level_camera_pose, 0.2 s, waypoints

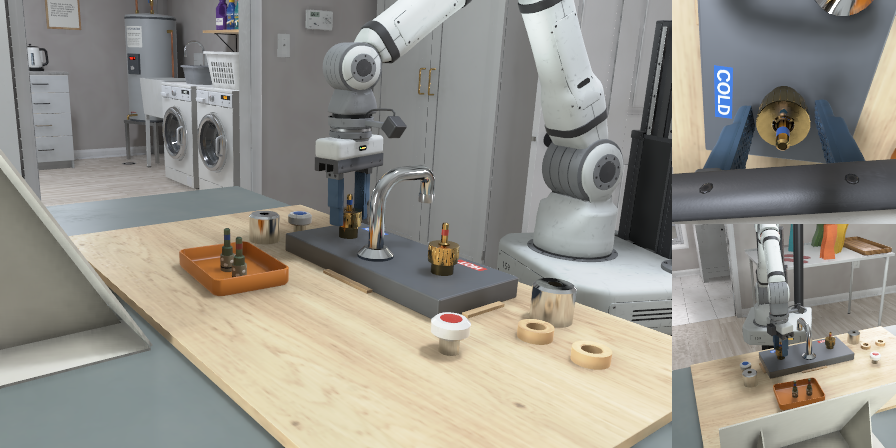R 27 239 967, 1 100 0, -65 1 -76, 49. Camera 1117, 1 26 97, 100 -3 0
R507560492501600500435501424049

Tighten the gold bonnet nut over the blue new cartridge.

R507560492501600500479500402049
